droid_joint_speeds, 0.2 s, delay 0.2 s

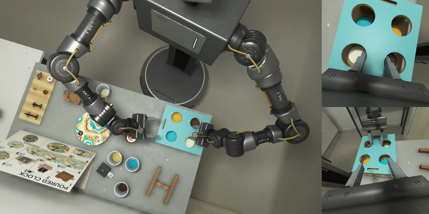R joints 91 8 -126 85 -5 33 -111, 466 96 176, -37 73 -57, 90 45 0, 64. L joints 39 61 -61 118 -60 -12 -127, 394 265 64, 10 -48 -87, -98 -21 0, 47. Torso joints 855. Base. Camera 514 130 1344, -12 -5 -99, -48 88 1

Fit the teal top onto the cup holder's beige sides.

[0.00, 0.00, 0.00, -0.01, 0.00, 0.00, 0.00, 0.42, -0.04, -0.02, -0.01, -0.07, 0.05, -0.01, -0.08, 0.66, 0.000, 0.000, 0.000, 0.00]
